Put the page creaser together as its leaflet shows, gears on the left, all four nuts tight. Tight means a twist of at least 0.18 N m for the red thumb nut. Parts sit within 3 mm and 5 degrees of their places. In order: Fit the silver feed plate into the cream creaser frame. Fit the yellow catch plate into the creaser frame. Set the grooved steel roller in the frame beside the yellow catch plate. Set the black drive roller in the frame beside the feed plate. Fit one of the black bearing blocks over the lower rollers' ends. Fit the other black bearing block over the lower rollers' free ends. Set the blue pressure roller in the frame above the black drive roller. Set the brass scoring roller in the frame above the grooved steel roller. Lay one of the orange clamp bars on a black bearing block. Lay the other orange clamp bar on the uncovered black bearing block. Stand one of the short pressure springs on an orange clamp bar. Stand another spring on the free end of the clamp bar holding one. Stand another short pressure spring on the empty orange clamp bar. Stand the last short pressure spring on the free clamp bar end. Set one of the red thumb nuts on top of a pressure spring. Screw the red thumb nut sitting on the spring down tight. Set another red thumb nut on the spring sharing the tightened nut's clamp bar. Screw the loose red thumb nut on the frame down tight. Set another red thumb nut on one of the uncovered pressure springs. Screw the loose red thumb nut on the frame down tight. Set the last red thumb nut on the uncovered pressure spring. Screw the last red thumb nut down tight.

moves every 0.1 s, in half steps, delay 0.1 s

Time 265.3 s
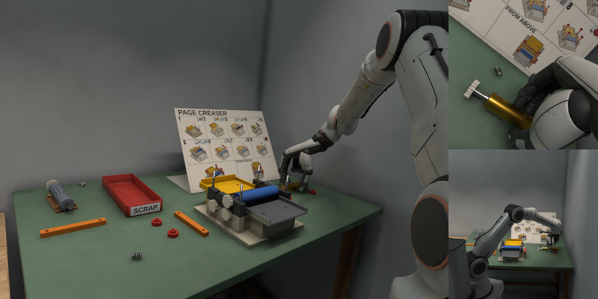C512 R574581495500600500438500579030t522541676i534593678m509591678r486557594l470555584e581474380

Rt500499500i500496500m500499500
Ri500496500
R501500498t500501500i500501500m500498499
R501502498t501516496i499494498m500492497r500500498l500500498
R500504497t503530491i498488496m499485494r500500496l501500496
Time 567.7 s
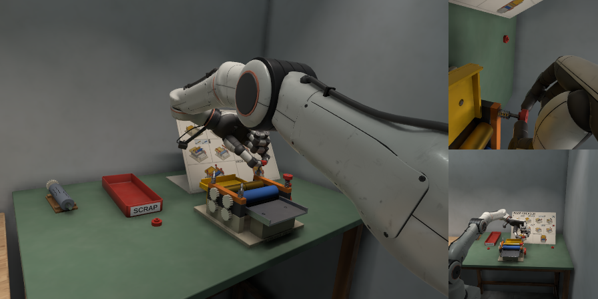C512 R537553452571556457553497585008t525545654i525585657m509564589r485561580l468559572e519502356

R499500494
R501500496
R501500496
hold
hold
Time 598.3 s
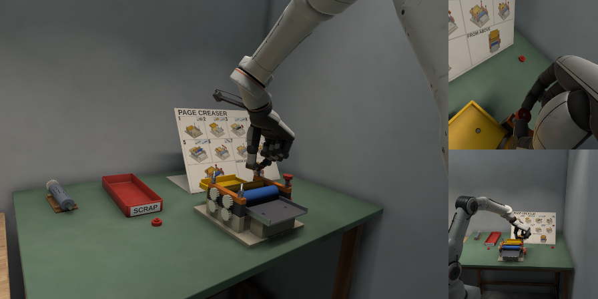C512 R533558452497600501568501573007t525547654i525585656m509564589r485561580l469559572e542458328

R500498497498538499500
R498500499498538499500
R498500499498538499500
R500498500498530499500
R501500498497520500500
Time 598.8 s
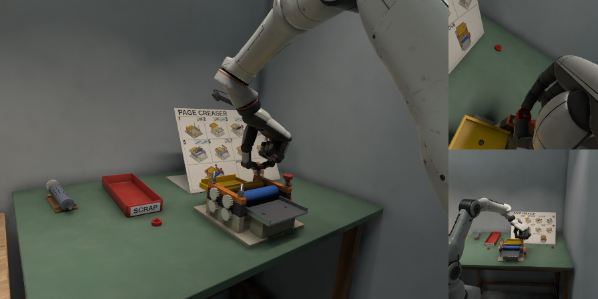C512 R533558452498600502589500546007t524547654i525585656m509564589r485561580l469559572e537464335

R501500498497514500500
R501498498500498500500
hold
hold
hold
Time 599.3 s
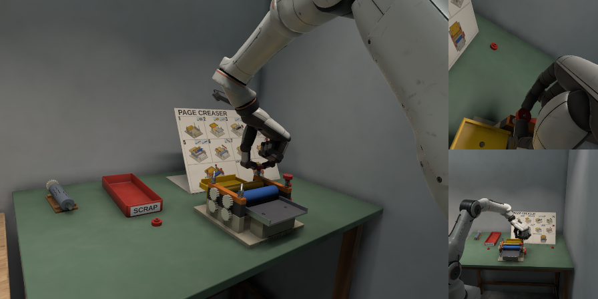C512 R533558452498600502590500544007t524546654i525585656m509564589r485561580l469559572e536466336

hold
R501498498500514500500
R501498498500522500500
R500498497500516500500
hold
R501498498
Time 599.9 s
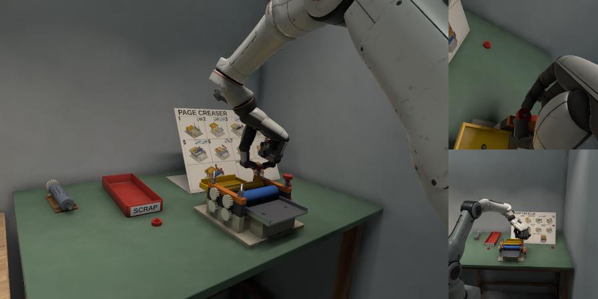C512 R533558452499600503594500535007t524547654i525585656m509564589r485561580l469559572e535468338

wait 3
Rt508519491i503485493
R503498500
hold
hold
R503498500499510502500
R501498498499516502500
R501498498499514502500
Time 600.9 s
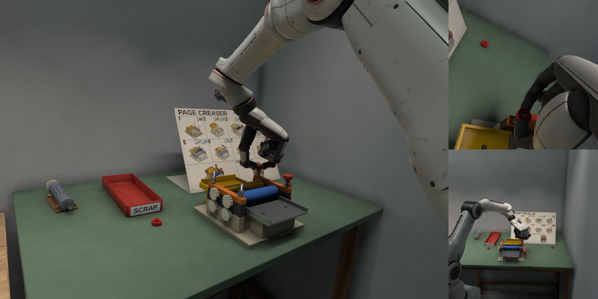C512 R533558452499600502595501531007t524546654i526585656m509564589r485561580l469559572e535468339

hold
hold
R501498498500502500500t507515494i501488495
Rt502505498i500496498
Rt500499500i500501500
Rt500499500
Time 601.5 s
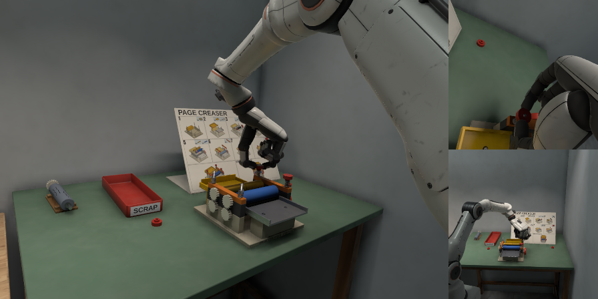C512 R533558452499600502596501528008t523546654i526585656m509564589r485561580l469559572e535470340

Rt501499500i500502500
Rt501498500i500502500
Rt501495500i499506500m500499503r500499502l500499502
Rt501493501i499507500m500499508r500498506
Rt501496500i499505500m500499508r500498505l501498507
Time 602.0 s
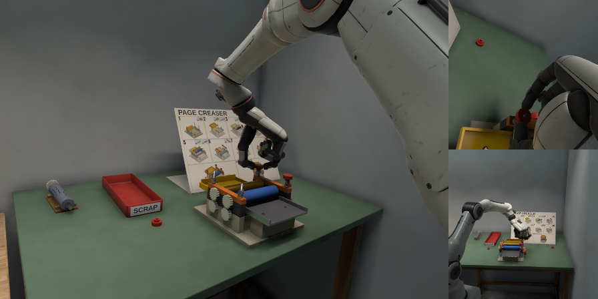C512 R533558452498600502596501527015t523541654i525591656m509564590r485560581l468558573e535470340

R501498498t501500500m500500509r500498509l501499505
Ri499500500m500499508l501499503
Rm500499507r500499507l501498504
Rr500500503l501498504
Rm500500502r500500502
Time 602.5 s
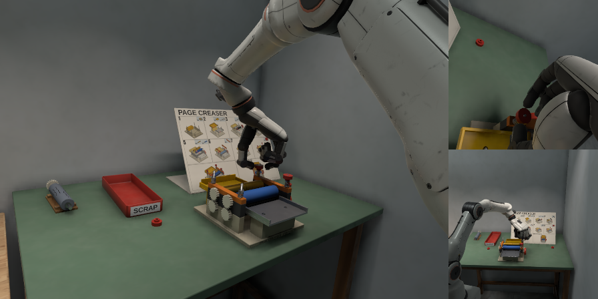C512 R533558452498600502596501527017t524539654i524594656m509562604r486557592l469555581e535470340

Rr500500501l501500502
Rl501501502
R501490498
R503480500
R506466502502498501500
R513458510502494501500
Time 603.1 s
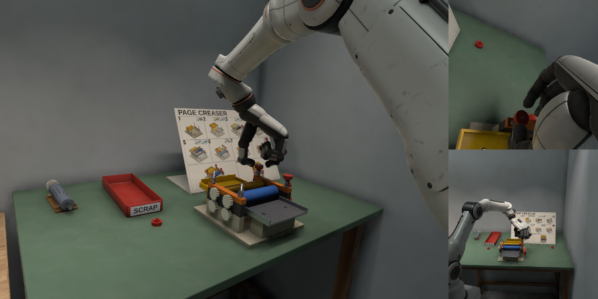C512 R533555452498600502596501527017t524540654i524594656m509562605r486557594l470556584e535470340

R533462536506486502500
R553478559510478503500t500498500i500502500
R563490569514472505500
R565496573515472507500i500501500
R566504574515474507500
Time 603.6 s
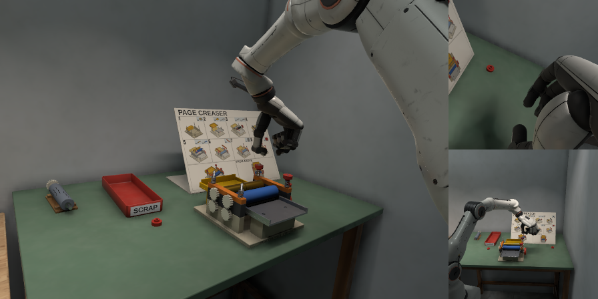C512 R545549466494599508589501545020t524538654i524596656m509562605r486557594l470556584e541468340

R565512573515474507500
R563524572514474508500
R563532572514474508500
R560542567514476508500
R555550563514478508500
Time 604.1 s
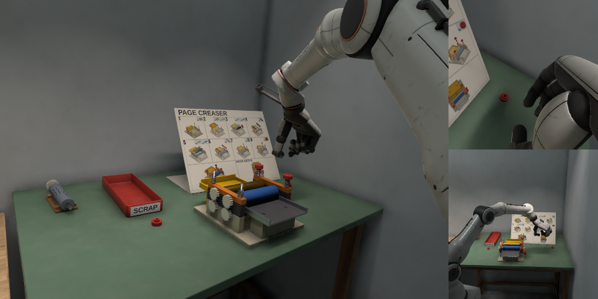C512 R561555486485598515575502566020t524538654i524596656m509562605r486557594l470556584e551475348

R553560559512480507500
R549566554511480509500
R545568550511482509500
R540566544509484507500
R528552532509488505500
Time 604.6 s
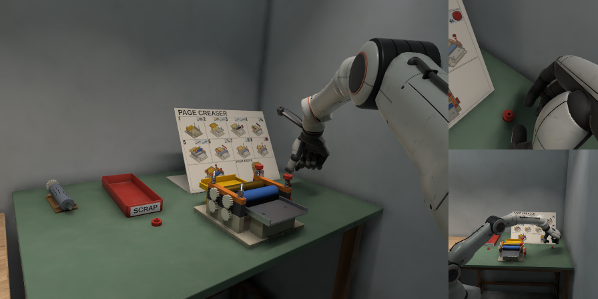C512 R574572502475595517561502579020t524538654i524596656m509562605r486557594l470556584e562491359

R520534520508494503500
R508516509
hold
R501498498
hold
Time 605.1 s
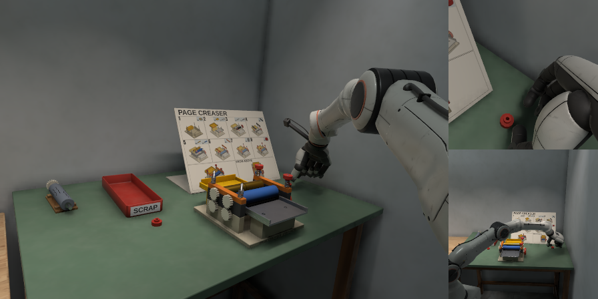C512 R577579506472594519557500582020t524538654i524596656m509562605r486557594l470556584e566501362

R498500499
R486512505
R477524510502498501500
R477526510
R485520506
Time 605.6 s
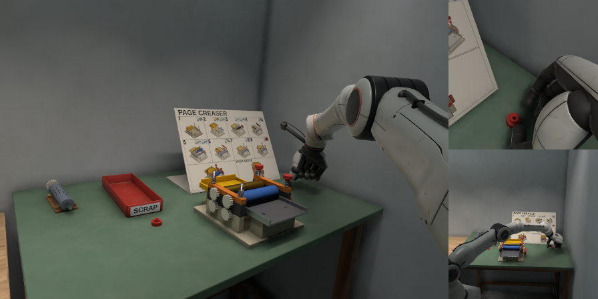C512 R575583507472594519557500582020t524538654i524596656m509562605r486557594l470556584e565504364

R490512503
R492510501
R494504501
hold
hold
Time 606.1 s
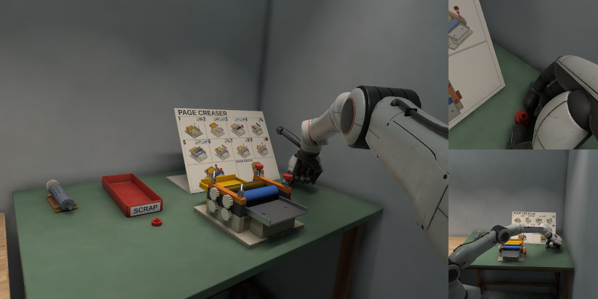C512 R572586509472594520557500582020t524538654i524596656m509562605r486557594l470556584e564508365

R501498496
hold
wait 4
R497496498
hold
hold
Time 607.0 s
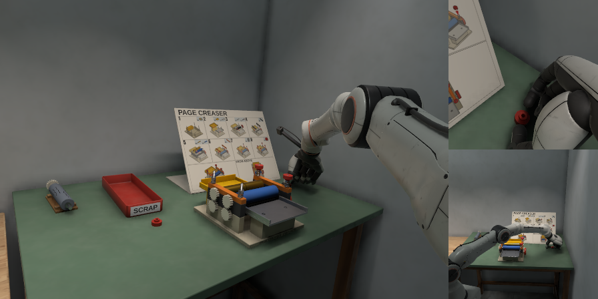C512 R572586509472594520557500582020t524538654i524596656m509562605r486557594l470556584e564507365

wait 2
R500498497
R500500497
R500502497
hold
R500500497
R500500497t500506500i500495500
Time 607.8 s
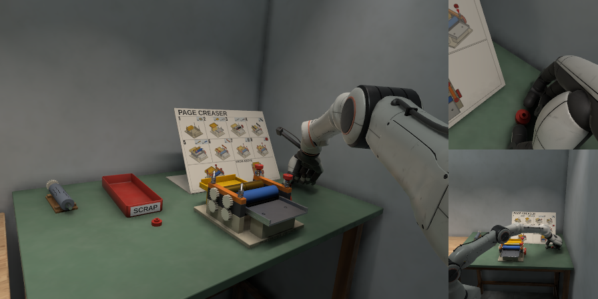C512 R572587509472594520557500582020t524538654i524596656m509562605r486557594l470556584e564507365

hold
hold
Ri500496500
Ri501496501
R498500499i501496500
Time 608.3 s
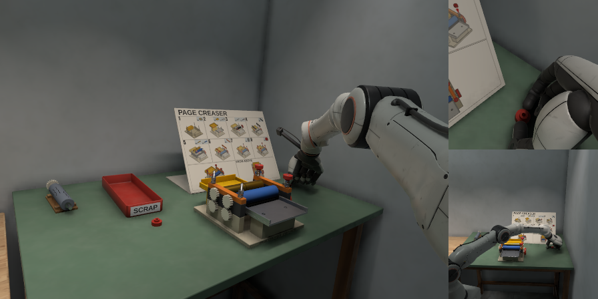C512 R572587509472594520557500582011t524544654i525590656m509562605r486557594l470556584e564507365

Rt500502500i501496500
Rt500503500i500495500
Rt500499500i499500500
Rt500501499i500499499m500500499r500500499l500500499
Rt501503499i501497498m500500496r500500496l500500496
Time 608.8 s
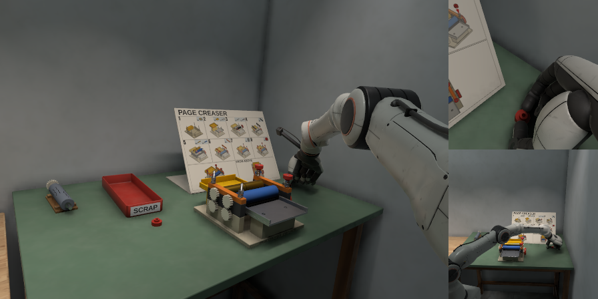C512 R572587509472594520557500582009t524544654i525586656m509562605r486557594l470556584e564508365

Rt501505499i501496498m500500495l501500496
Rm500500495r500500496l501501496
Rt500505499i500495499m500500496r500500496l501501496
Rm500500496r500501496
Rt500505499m500500496r500501496l500501497
